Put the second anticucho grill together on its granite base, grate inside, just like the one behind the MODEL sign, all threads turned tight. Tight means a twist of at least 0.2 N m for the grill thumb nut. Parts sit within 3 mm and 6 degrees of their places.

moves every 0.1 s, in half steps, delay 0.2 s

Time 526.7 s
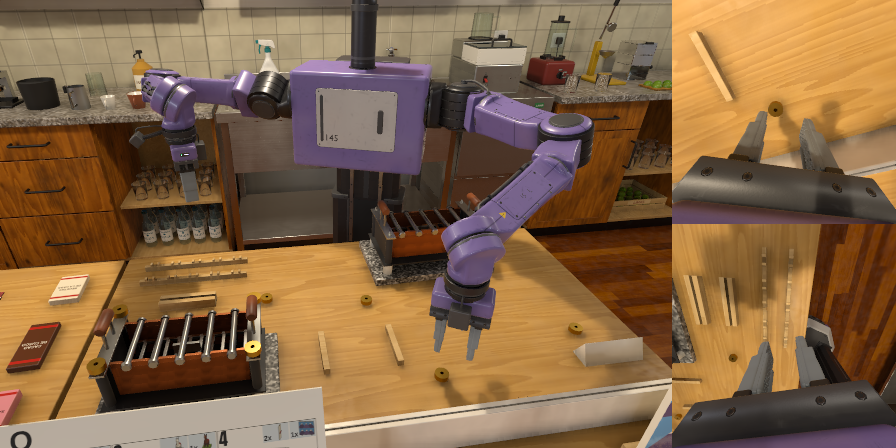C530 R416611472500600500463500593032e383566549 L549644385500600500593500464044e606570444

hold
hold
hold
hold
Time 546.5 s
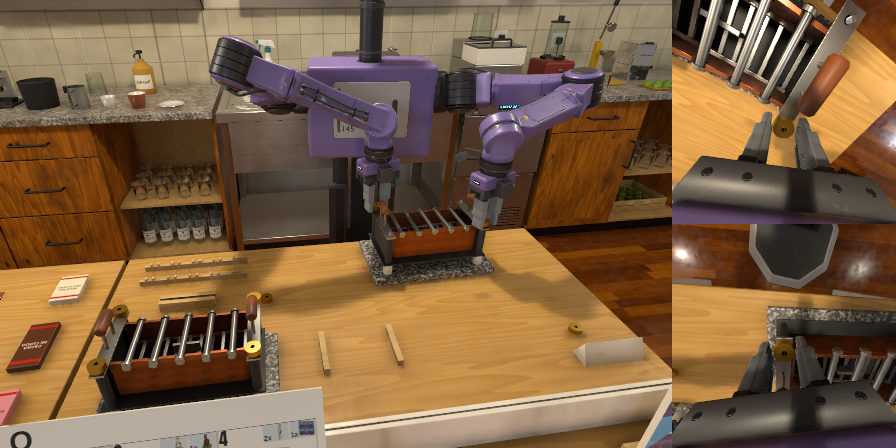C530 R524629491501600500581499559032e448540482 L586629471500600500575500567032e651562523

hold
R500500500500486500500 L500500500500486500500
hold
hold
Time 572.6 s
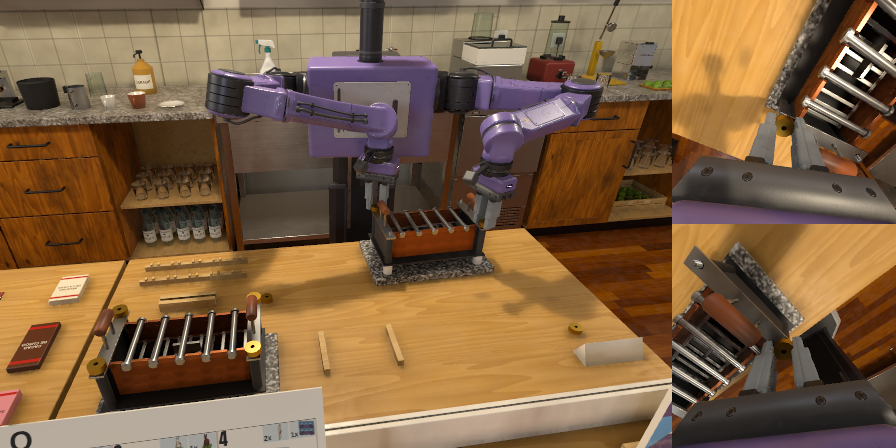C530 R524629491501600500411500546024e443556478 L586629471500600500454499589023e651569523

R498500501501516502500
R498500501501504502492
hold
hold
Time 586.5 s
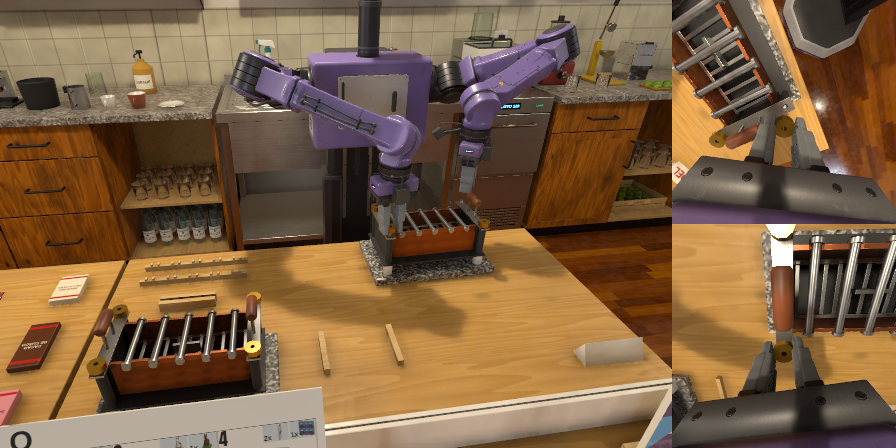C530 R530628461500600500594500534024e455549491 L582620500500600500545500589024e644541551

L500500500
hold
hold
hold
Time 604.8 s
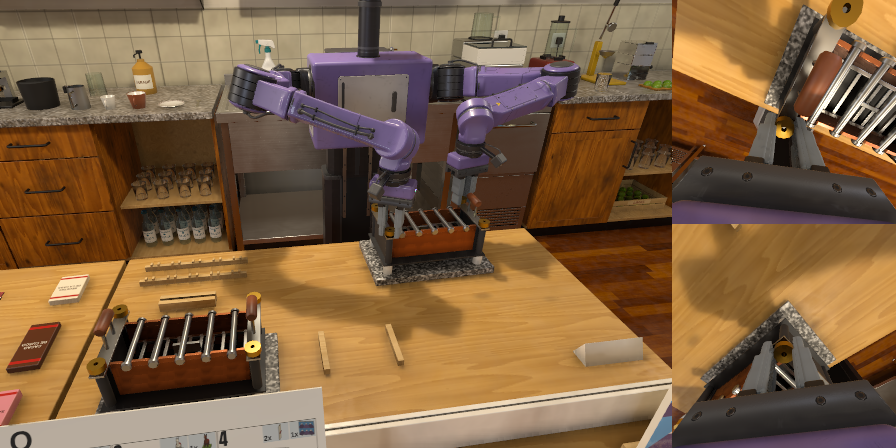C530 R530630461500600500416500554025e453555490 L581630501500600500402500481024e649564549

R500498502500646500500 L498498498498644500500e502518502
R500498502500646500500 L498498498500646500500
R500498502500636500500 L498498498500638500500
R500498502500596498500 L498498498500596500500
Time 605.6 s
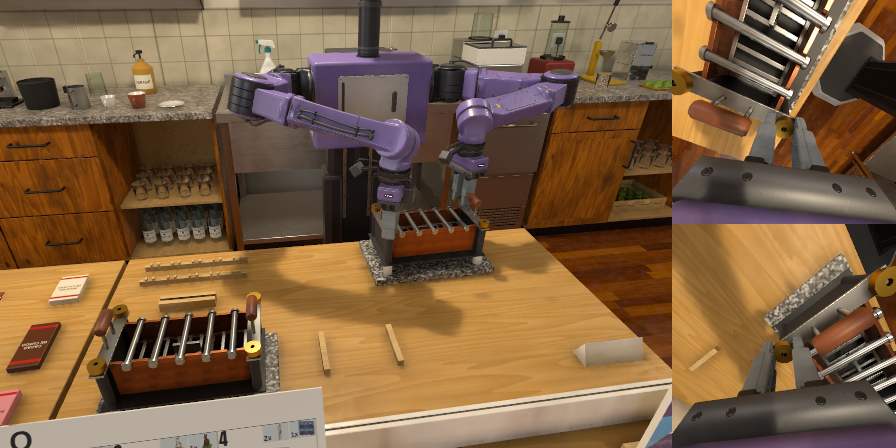C530 R530630461500600500531500595025e452559489 L581630501500600500458500591024e649568549

hold
R500498500500450500510 L498498498500450502510e500504500
R500498500500400500507 L498498498500400502508
R500498500500364500500 L498498498498362500500
R500500500500356500500 L500500502498354500500
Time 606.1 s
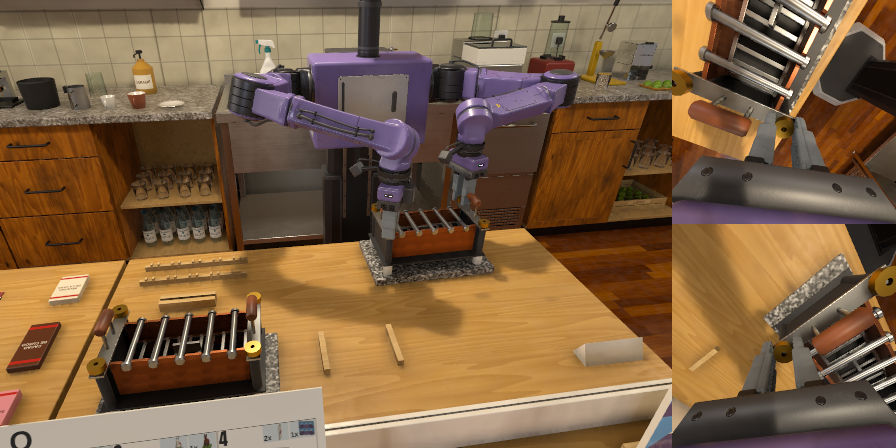C530 R530630461500600500517500599035e452558489 L581629501500600500445500584033e649568549

R500500502502354500500 L500498502500354500500e500482502
R500500502500354500500 L500500502500354500500
R500500500500354500500 L500500500500354500500
R500498498500354500500 L500500500500356500500e495484497
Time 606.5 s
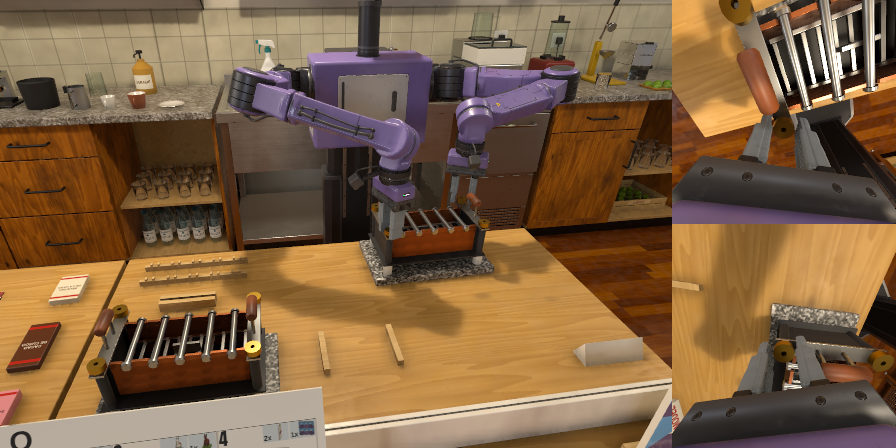C530 R530630461500600500435500576032e453556489 L581629501500600500401500510032e649565549

R498500500500354500500 L498498500500356500500
R500498500500354500500 L498500500500356500500
R500500500500356500500 L500500500500354500500e498480500
R500500500500356500500 L500500500500354500500
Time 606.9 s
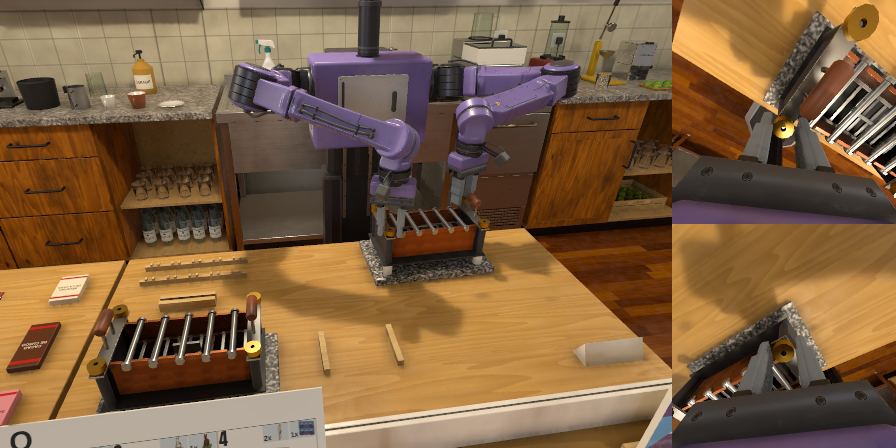C530 R530630461500600500400500507032e454554490 L581629501500600500422500437032e649562549

R500500500500356500500 L500498500500354500500e498484500
R500498500500354500500 L500498500500356500500
R500500500500354500500 L500500500500356500500e498482500
R500500500500354500500 L500500500500354500500
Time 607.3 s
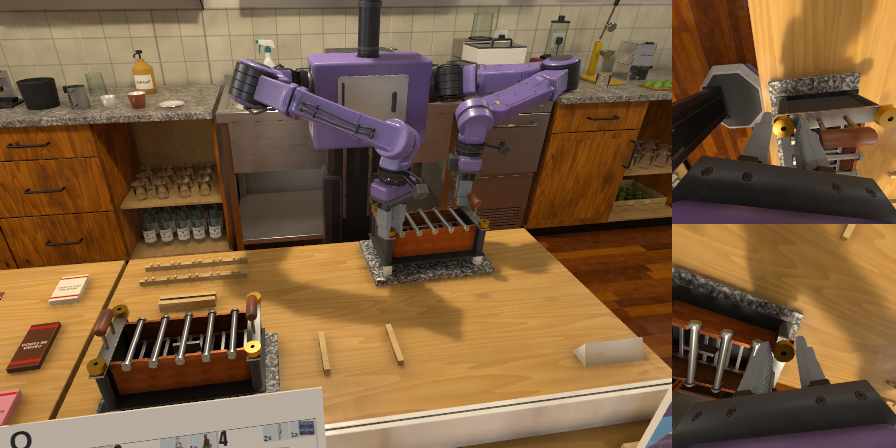C530 R530630461500600500432500427032e454552490 L581629501500600500501500400032e648558548

R500500500500354500500 L500500500500354500500e496480499
R500498500502354500500 L500500500500354500500
R500500500502356500500 L500500500500356500500
R500500500500356500500 L500498500500356500500e494476501
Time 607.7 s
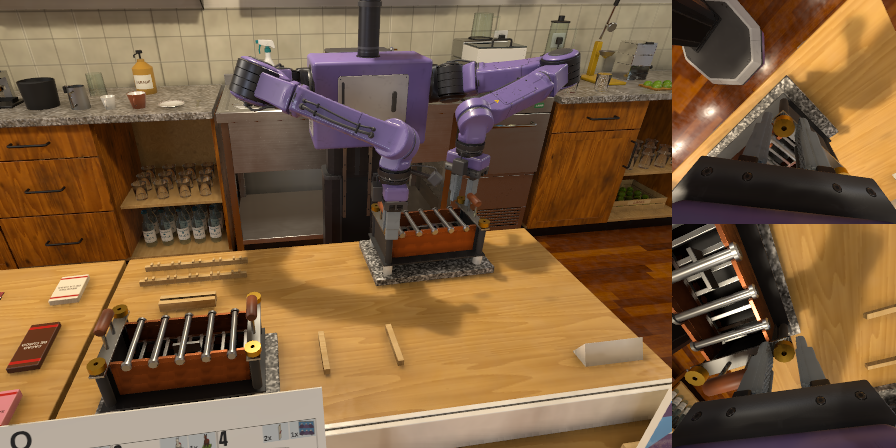C530 R530630461500600499515499401032e455551490 L581629501500600500579500438032e647555548

R500500500500354500500 L500498500500354500500
R498500500500354500500 L500500502500354500500e492476501
R500498500500354500500 L500500502498354500500
R500500500500364500500 L500500502498364500500e490476499
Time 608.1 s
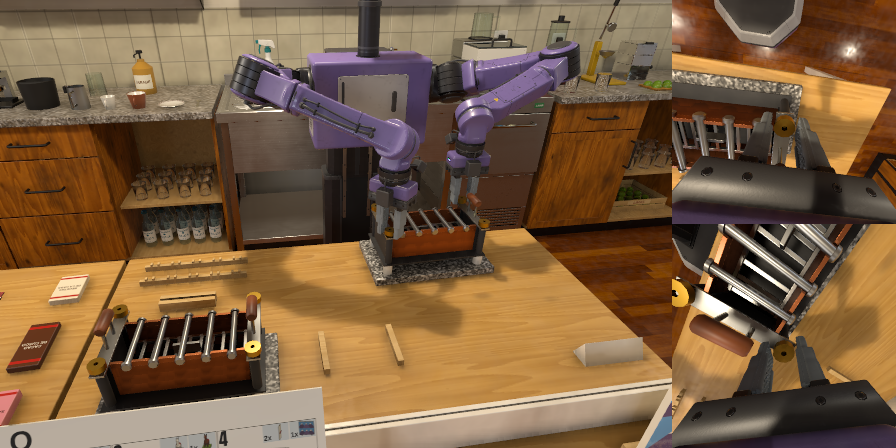C530 R530630461500600500592500460032e455550491 L581629501500600500594500534032e645549548

R500500500500404500500 L500498500500404500500
hold
R500500500
hold
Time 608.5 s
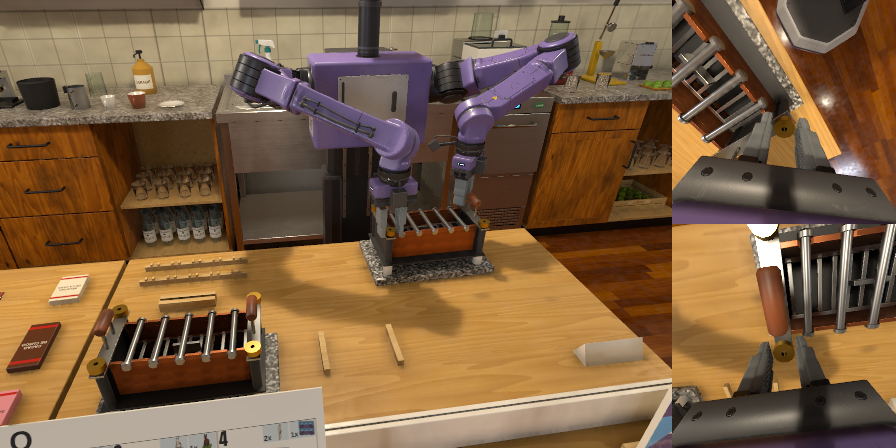C530 R530630461500600500596500528032e455549491 L581629501500600500550500586032e644546548

hold
R500498502500550500489 L498500500498550500489
R500500500500600500500 L498500500500600500500e510524501
R500500500500636500500 L500500500500636500500
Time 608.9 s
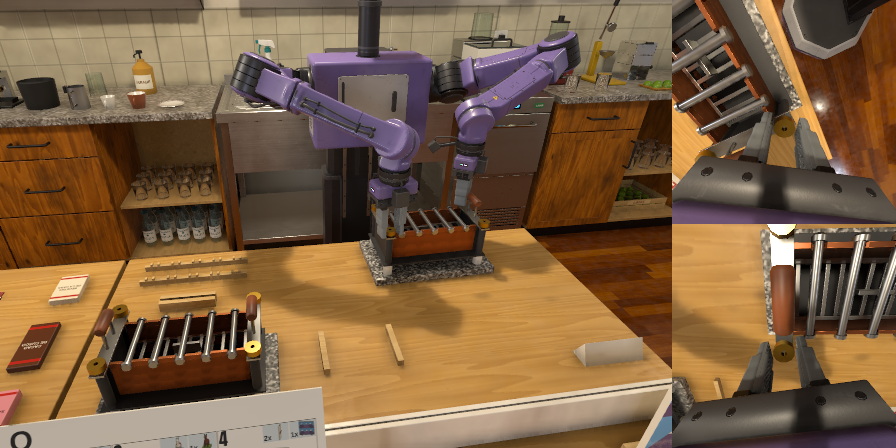C530 R530630461500600500594500534032e455549491 L581629501500600500545500589032e644545548

R500500500500644500500 L500500500500644500500
R500500500500644500500 L500500500500646500500e510530503
R500500500500646500500 L500500500500646500500
R500500500500646500500 L500500500500646500500e508530501
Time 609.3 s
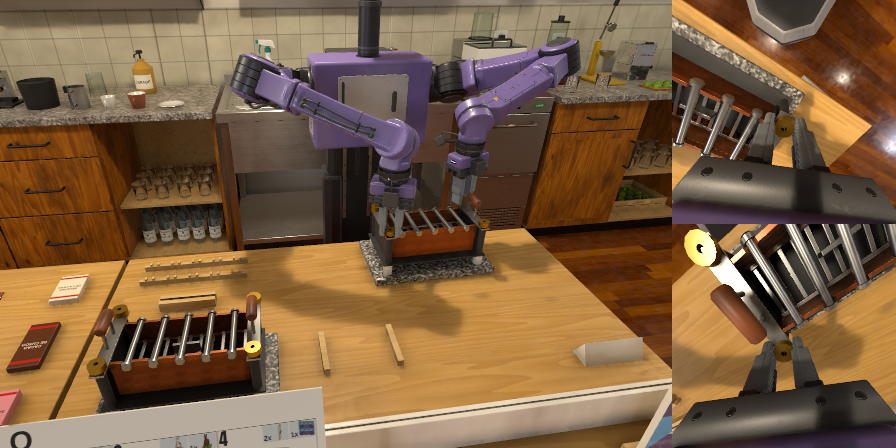C530 R530630461500600500590500456024e455550491 L581629501500600500596500529025e646550548

R500500500500646500500 L498500500500644500500
R500500500500646500500 L498500500500644500500e506528499
R500500500500646500500 L500500498500644500500
R500498500500644500500 L500500498500646500500
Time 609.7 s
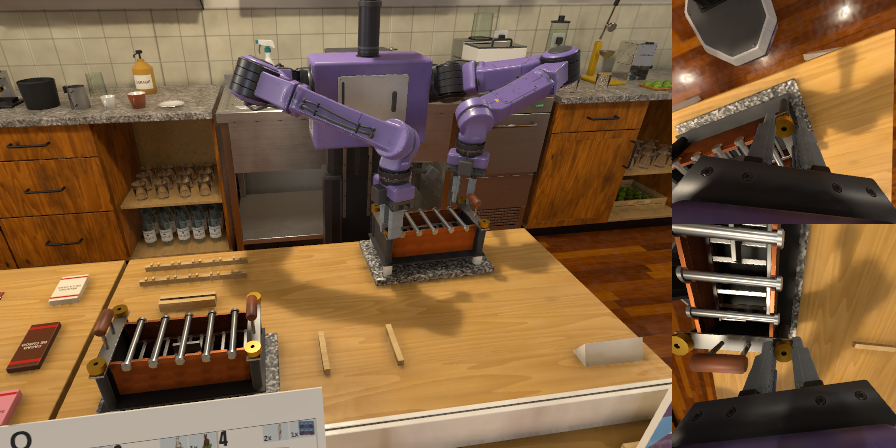C530 R530630461500600500532500405024e455551490 L581629501500600499588500453025e647554548

R500498500500644500500 L500500498500646500500e504520501
R500498500500646500500 L500500498500646498500
R500498500500646500500 L500500500500646498500e504526499
R500498500500646500500 L500500498500646498500
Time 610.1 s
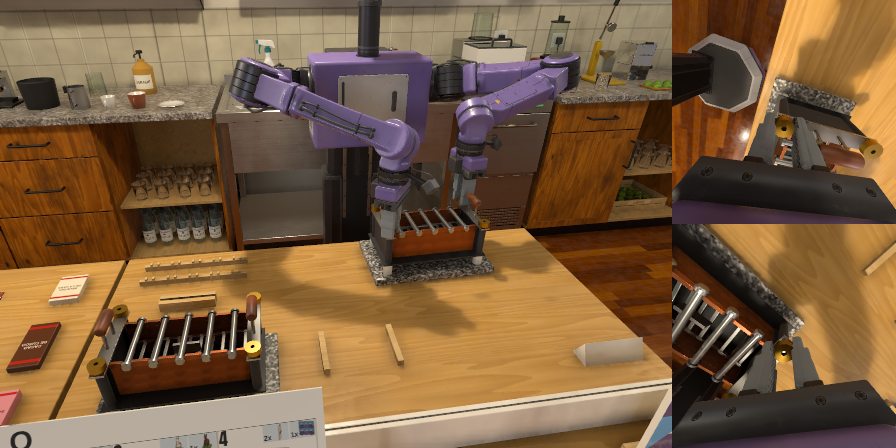C530 R530630461500600500437500422024e454553490 L581629501499600500507500400025e648559549

R500498500500646500500 L500500498500644500500
R500498500500646500500 L500500498500644500500
R500498500500646500500 L500500498500644500500e502522500
R500498500500644500500 L500498498500646500500
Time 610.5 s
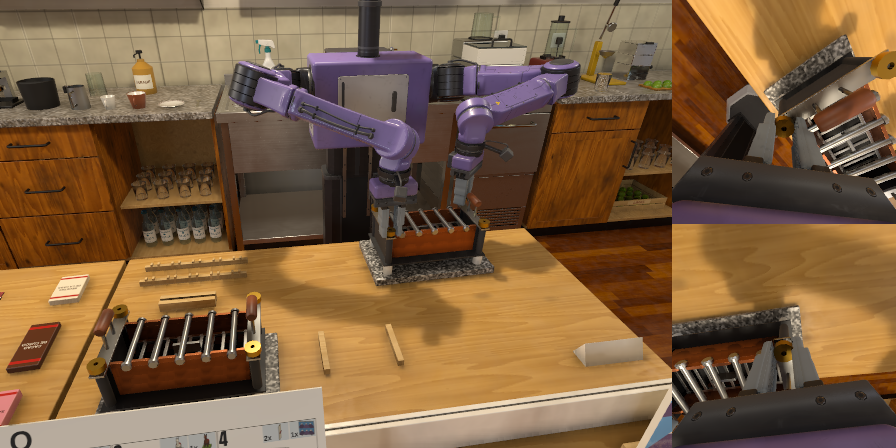C530 R530630461500600500400500501024e453554490 L581629501500600500427500432025e649562549

R500498500500644500500 L498498498500646500500
R500498500500646500500 L498498498500646500500e502520500
R500498500500646500500 L498498498498646500500
R500498500500646500500 L498498498498646500500
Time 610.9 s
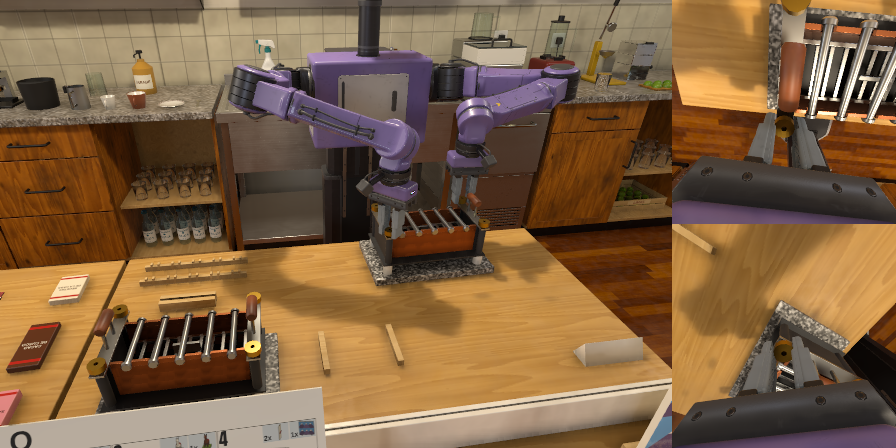C530 R530630461500600500438500579024e453556489 L581629501500600500401500515025e649566549

R500498500500636500500 L498498498500636500500
R500498500500596500500 L498498498500596500500
R500498500500548500500
hold
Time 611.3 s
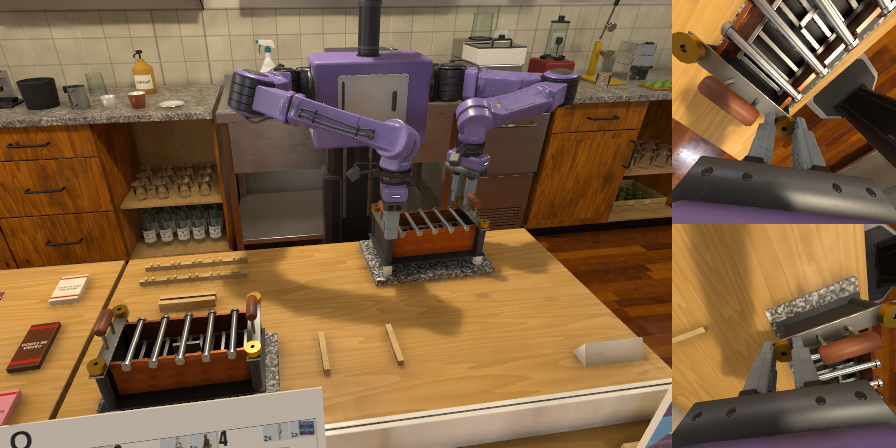C530 R530630461500600500511500599024e453558489 L581629501500600500440500580025e649568549

hold
hold
R500498500500450500508 L498498498500450500510e502498502
R500498500500400500500 L498498498498400502507
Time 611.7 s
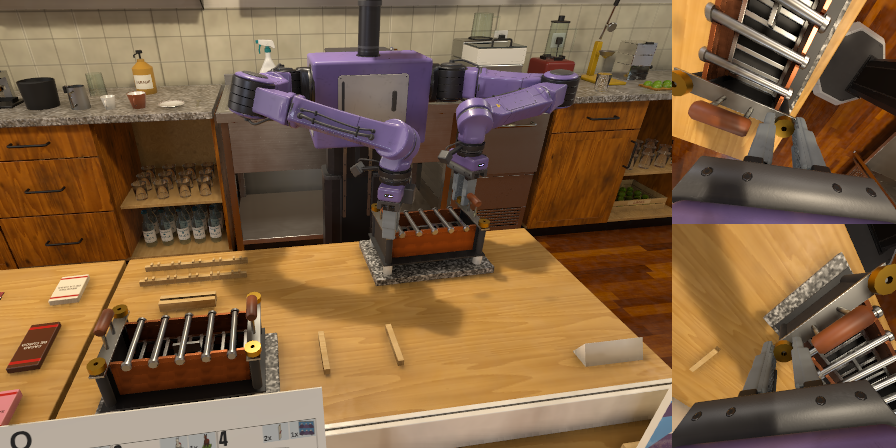C530 R530630461500600500532500595024e452558489 L581630501500600500458500591025e649568549

R498500502500364500500 L498500500500364502500
R500498502502356500500 L500500500500356500500e502486502
R500500502502356500500 L500500502500354500500
R500500500500356500500 L500500500500354500500
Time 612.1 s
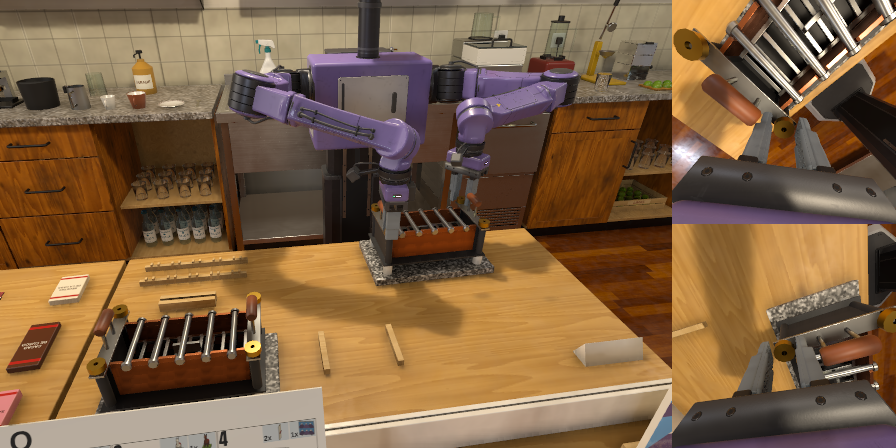C530 R530630461500600500474500597032e453557489 L580629501499600500415500553032e649566549

R500500498500354500500 L500500500500354500500e498484498
R498500500500354500500 L500498500500356500500
R498500500500354500500 L500498500500356500500
R500500500500354500500 L500498500500356500500e498484498
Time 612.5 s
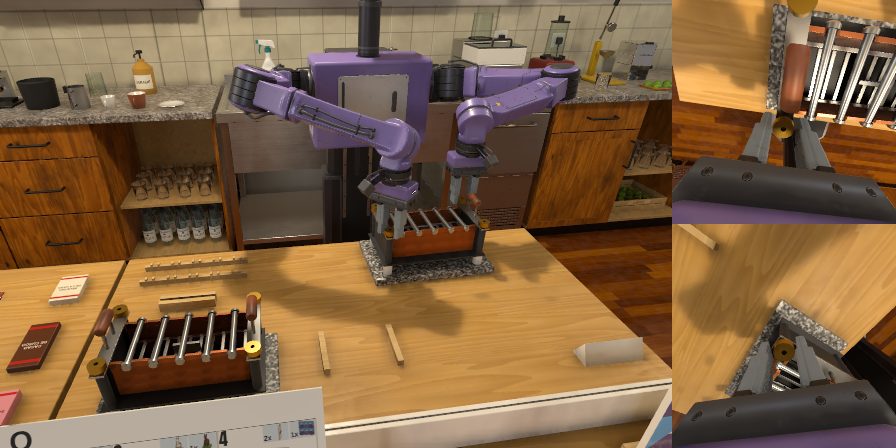C530 R530630461500600500413500550032e453555490 L581629501500600500403500477032e649564549

R500500500500354500500 L500500500500354500500
R500500500500356500500 L500500500500354500500
R500500500500356500500 L500500500500354500500
R500500500500356500500 L498500500500354500500e498478500
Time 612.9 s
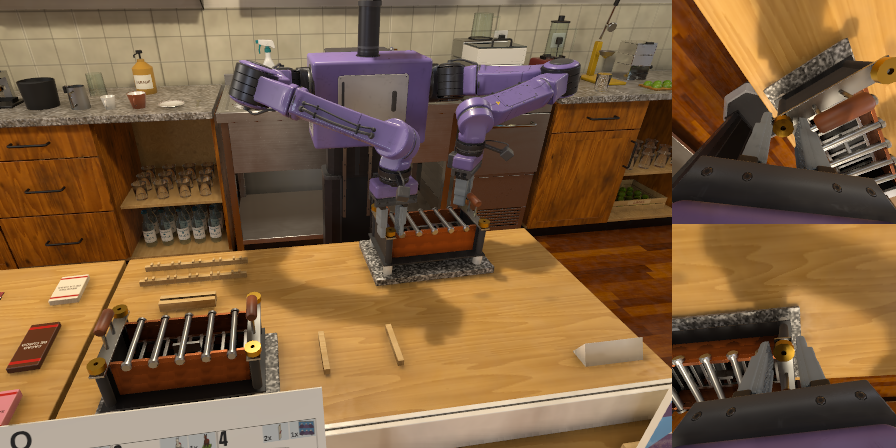C530 R530630461500600500407500463032e454553490 L581629501500600500457500410032e649561549

R500498500502354500500 L500500502500354500500
R500498500502354500500 L500500502500356500500e496482501
R500498500500354500500 L500498500500356500500
R500500502500354500500 L500498500500356502500e494482499
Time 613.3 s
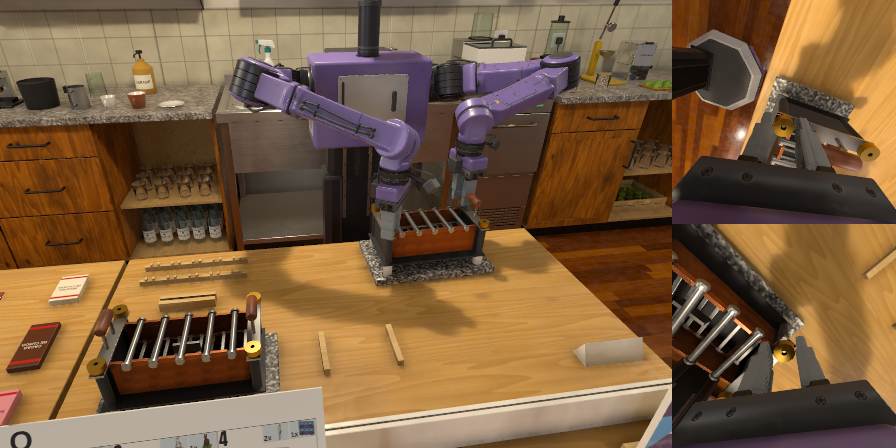C530 R530630461500600500470500404032e455551490 L581630501500600500544500410032e648557548

R500500500500354500500 L500498500500354500500
R500500500500356500500 L500500500500354500500e494478499
R500500500500356500500 L500500500500354500500
R498500500500356500500 L500500500500356500500e492476499
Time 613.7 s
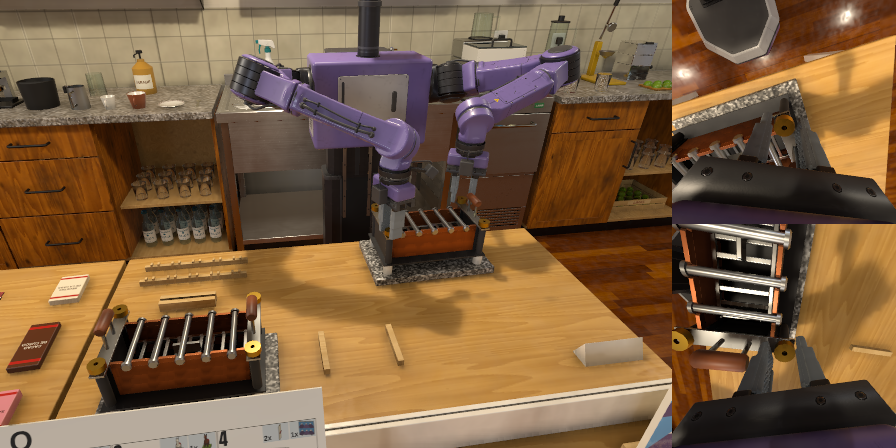C530 R530630461500600500557500418032e455550491 L581629501500600500598500478032e647553548

R498498500502354500500 L500500500500356500500
R500500500502362502500 L500500500500364500500
R500500500500404500500 L500500500498404500500e492480501
R500500500500452500500 L500498500498452500500
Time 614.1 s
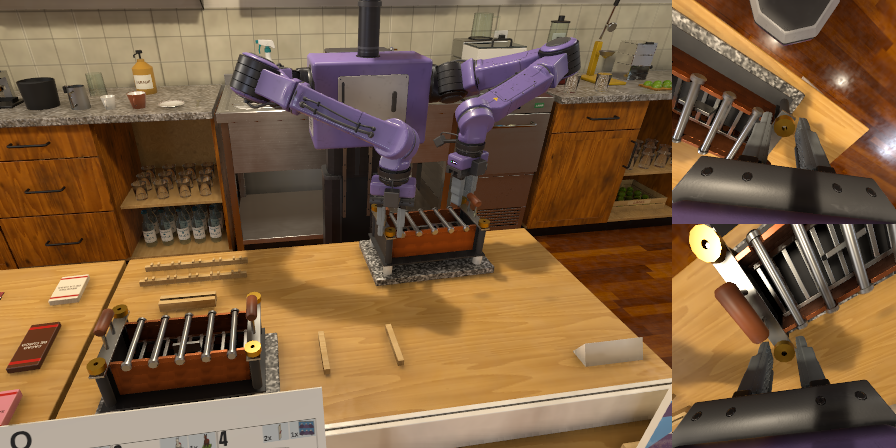C530 R530630461500600500600500503032e455549491 L581629501500600500571500571032e644546548

hold
hold
L498500500500500500500
hold
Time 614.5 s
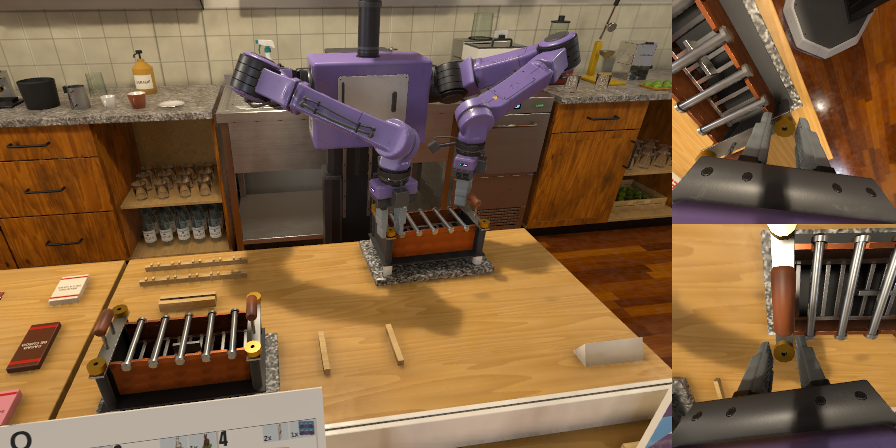C530 R530630461500600500594500534032e455549491 L581629501500600499545500589032e644545548

hold
R500500500500548500492 L500500500500548500492
R500500500500594500500 L500500502500594500500e510522503
R500500500500628500492 L500500500500628500492
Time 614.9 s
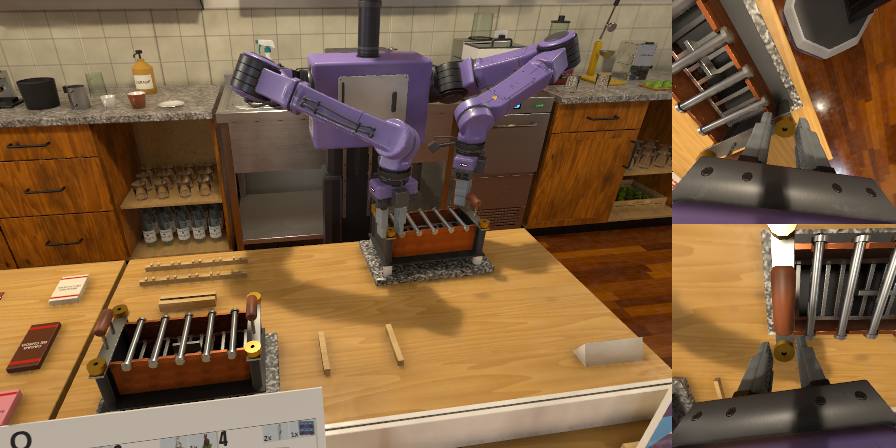C530 R530630461500600500596500528025e455549491 L580629501500600500551500586026e644545548

R500500500500636500500 L500500498500636500500e512530502
R500500500500638500500 L500500498500638500492
R500500500500638500500 L500500498500638500500e510528503
R500500500500638500500 L500500498500638500500
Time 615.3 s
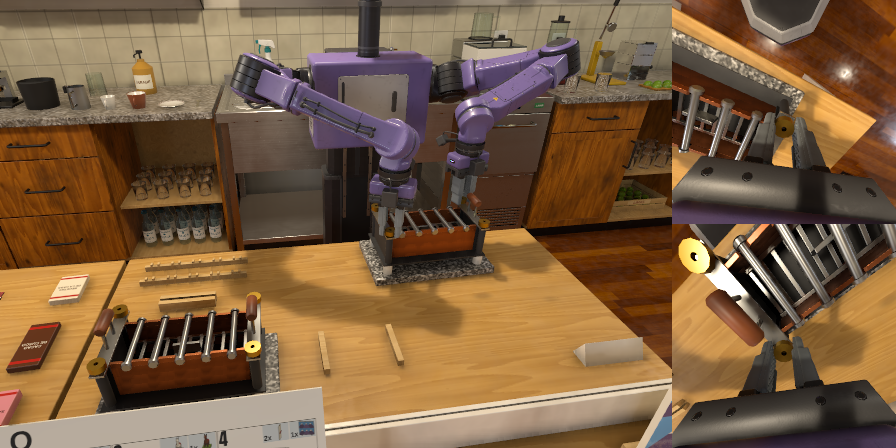C530 R530630461500600500587500450024e455550491 L581629501500600499597500523025e646550548

R500500500500638500500 L500500498500638500500e506528499
R500500500500638500500 L500500498500638500500
R500500500500638500500 L498500498500638500500e506526499
R500500500500638500500 L498500498500638500500
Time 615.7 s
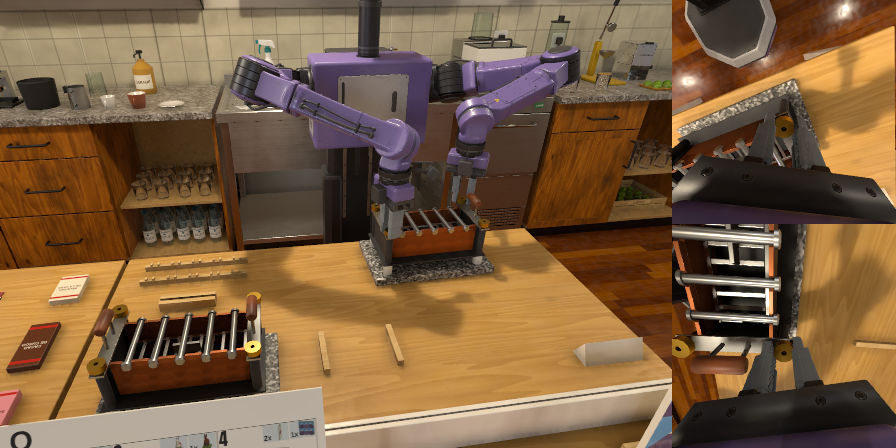C530 R530630461500600500530500405024e455551490 L581629501500600500587500451025e647554549

R500500500500638500500 L498500498500638500500
R498500500500638500500 L498500498500638500500e504522499
R498500500500638500500 L498498498500638500500
R500500500500638500500 L498498498500638500500
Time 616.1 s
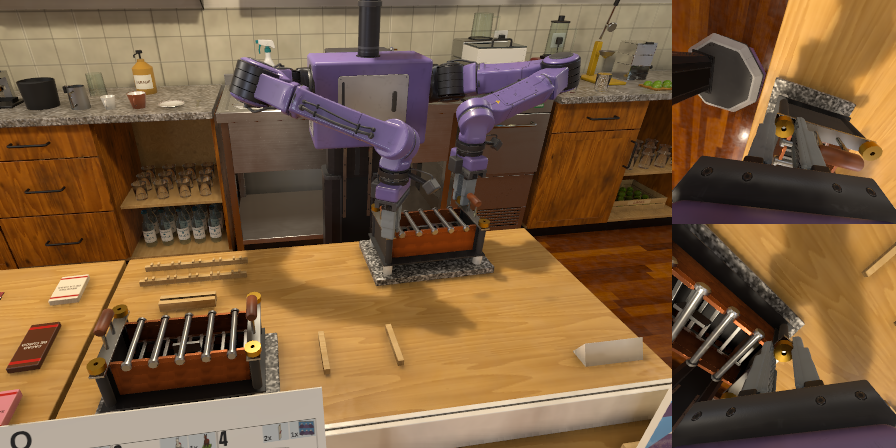C530 R530630461500600500448500415024e454552490 L581629501500600500520500402025e648557548

R500500502500638500500 L498498498500638500500e506520503
R500498502500638500500 L498498500500638500500
R500498502500638500500 L498498500500638500500
R500498502500640500500 L498498500500638500500e504518501
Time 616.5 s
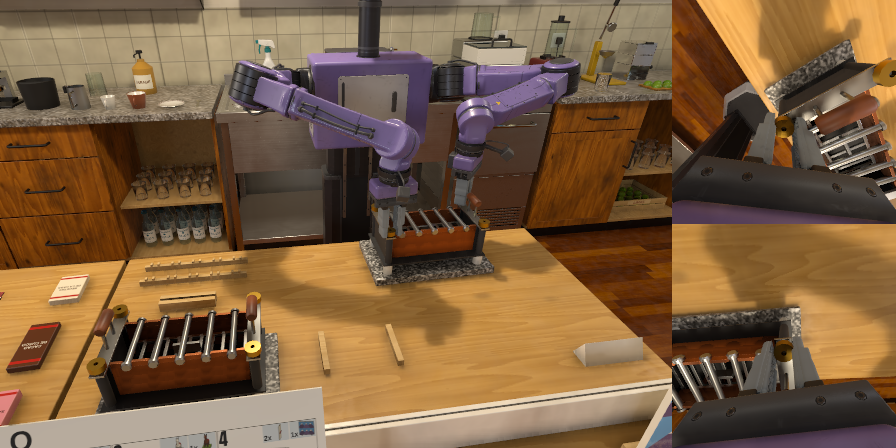C530 R530630461500600500401500483024e454553490 L581629501500600500440500420025e649561549

R500498502500640500500 L498498500500638500500
R500498502500638500500 L498498500500638500500
R500498502500638500500 L498498500500638500500e500518498
R500498502500640500500 L498498500500638500500
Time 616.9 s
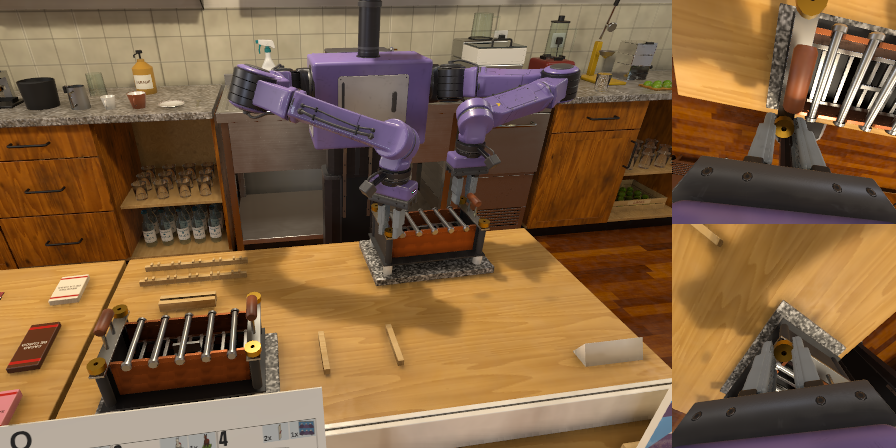C530 R530630461500600500422500563024e453555490 L581630501500600500400500493025e649564549

R500498502500632500500 L498498500500632500500
R498498500500594500500 L500498500500592500500
R498500500500548500500 L500498500500548500500
hold
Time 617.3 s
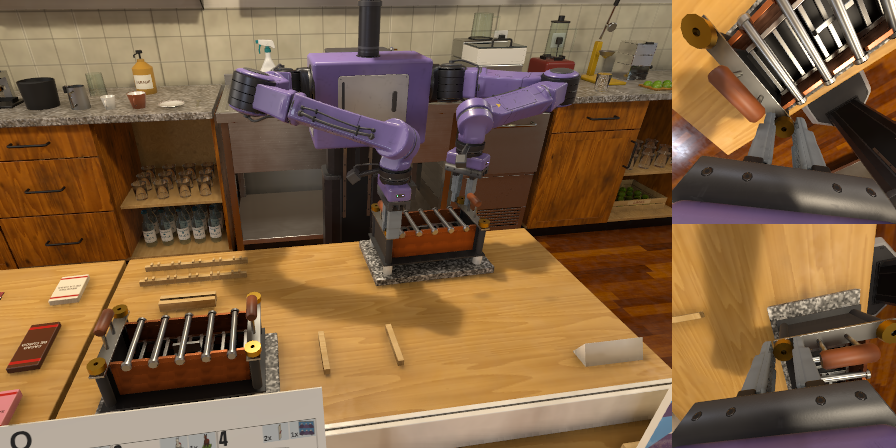C530 R530630461500600500492500600025e453557489 L580629501500600500427500568024e649567549

hold
L500498500500500500492
R500500500500504500500 L500498500500504500500
R500500500500530500500 L500498500500530500500
R500500500500554500500 L500498500500554500500e502512502
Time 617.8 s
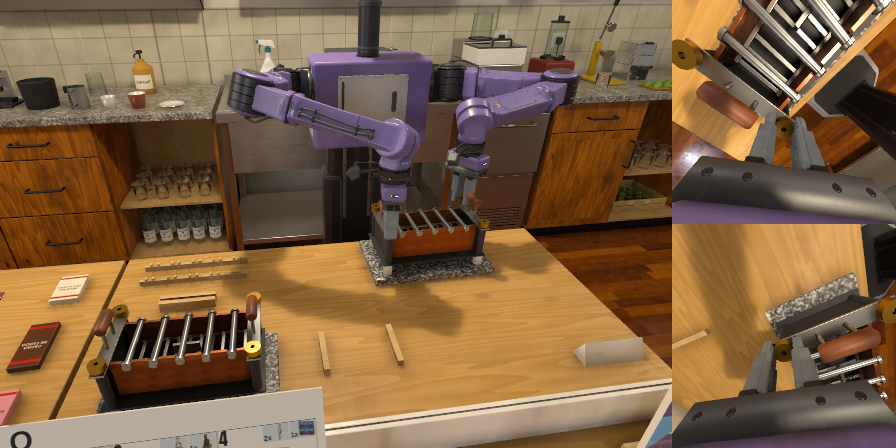C530 R530630461500600500506500600024e453557489 L580629501500600500435500576023e649568549

R500500500500550500500 L500498500500550500500
hold
hold
hold
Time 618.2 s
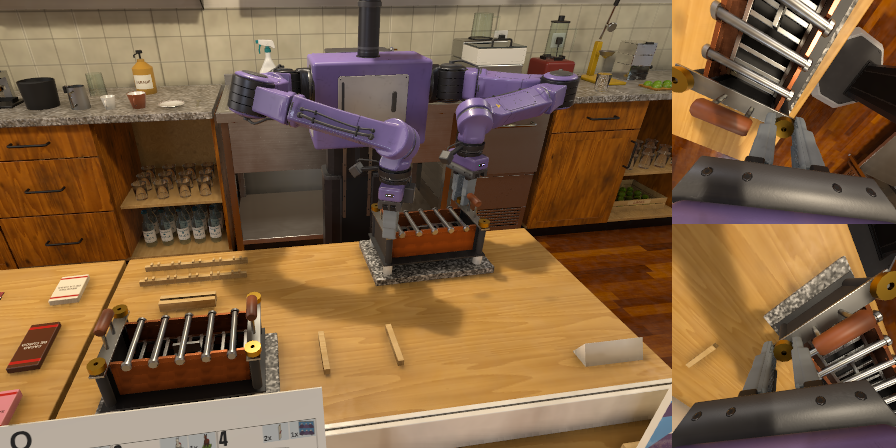C530 R530630461500600500529500596024e452558489 L580629501500600500455500590023e649569549

hold
L502500500500458500510
L502500500500412500509
L500500502500378500500e498486498
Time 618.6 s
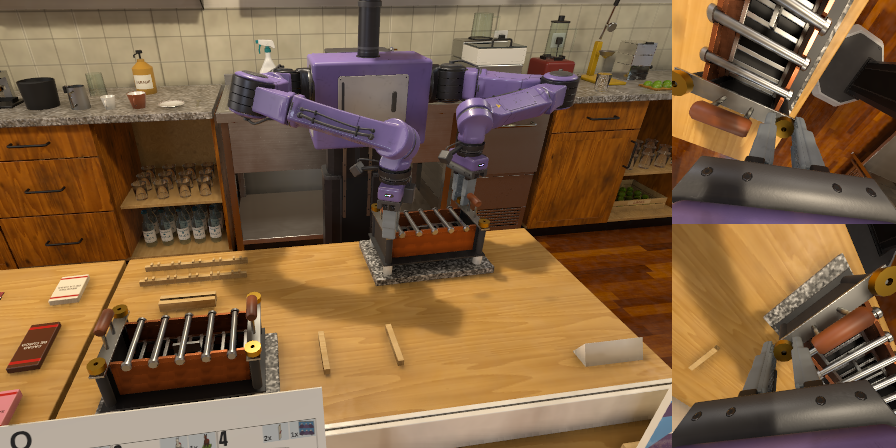C530 R530630461500600500530500595024e452558489 L580629501500600500456500590028e649569549

L500500502500368500500
L498500502500366500500
L500500500500366500500e498488498
L500500500500368500500
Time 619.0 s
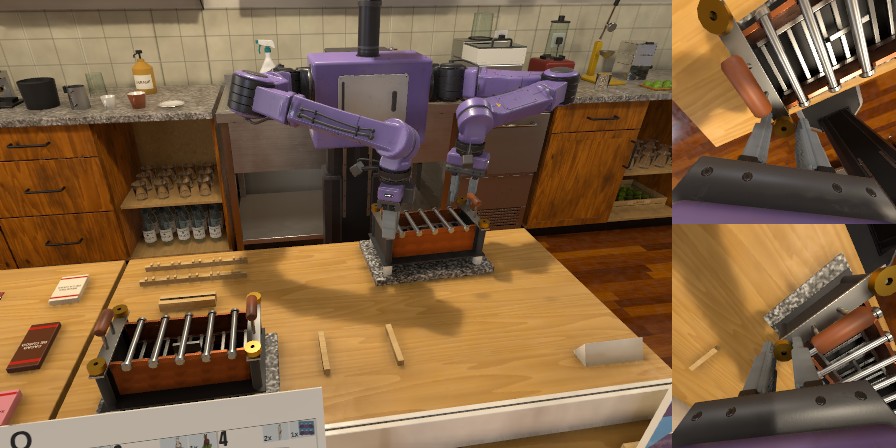C530 R530630461500600500531500595024e452558489 L581629501500600500407500538032e649567549

L500500500500366500500
L500498500500366500500
L498498500500374500500e498484498
L500500500500412500500
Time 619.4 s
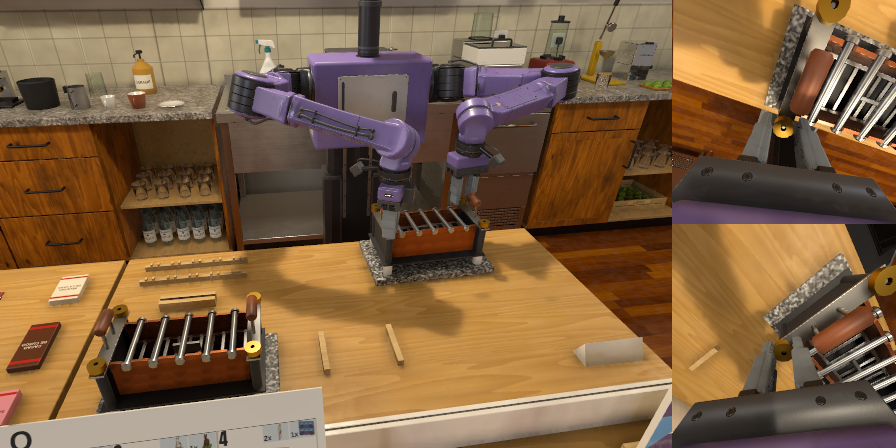C530 R530630461500600500531500595024e452558489 L581629501500600500409500458032e649564549

hold
L500500500
hold
hold
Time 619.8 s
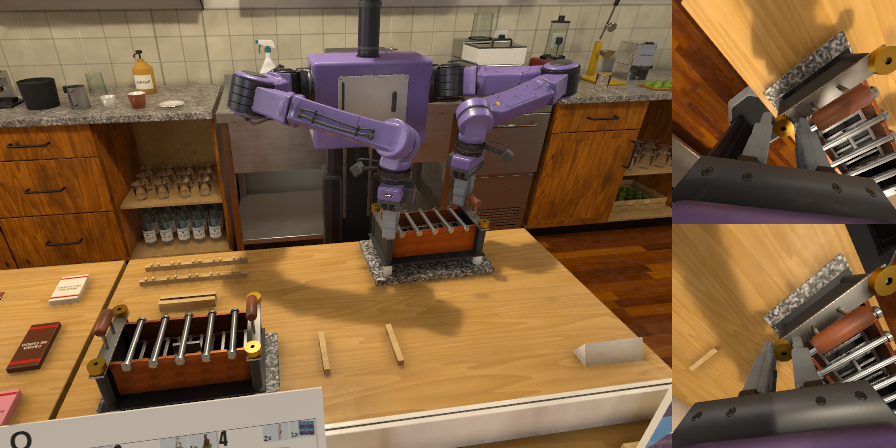C530 R530630461500600500531500595024e452558489 L581629501500600500440500420032e649562549

L500500500500550500492
L500500500500600500500
L500500498500636500492e502518500
L498500498500644500500
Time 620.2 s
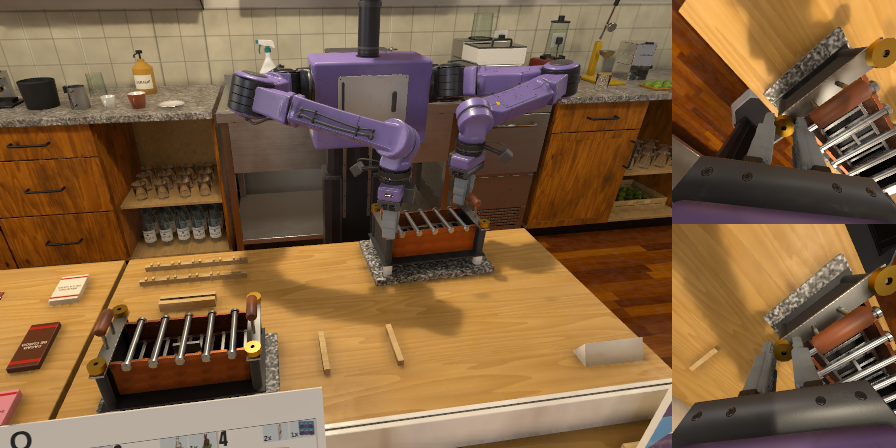C530 R530630461500600500531500595024e452558489 L581629501500600500422500438025e649562549

L498500500500646500500
L498500500498646500500e500522500
Re500510498 L498500500498648500500
L498500500500640500500
